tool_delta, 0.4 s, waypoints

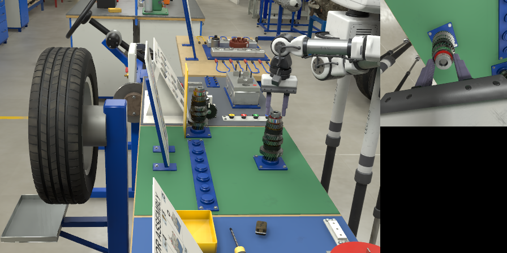R 304 553 1487, 0 100 1, -100 0 8, 41. Base. Camera 748, 1 38 92, 100 -4 0

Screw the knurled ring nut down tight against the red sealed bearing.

R500500500500500500488
